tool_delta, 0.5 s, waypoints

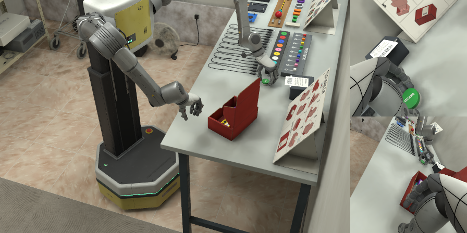R 6 1263 1416, 0 100 0, 67 0 75, 32, tips 15 27 134, 24 74 136, 6 75 135, -11 75 131. L 418 1398 1819, 0 100 1, -79 0 61, 41, tips 14 -22 134, 25 -79 135, 7 -80 135, -11 -79 132. Base. Camera 2240, -3 67 74, 100 4 0

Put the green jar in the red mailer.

R500500500500500500501t500500500i500500500 L500500500500500500480t501495500i500505500m499503500r500508500 B500500500
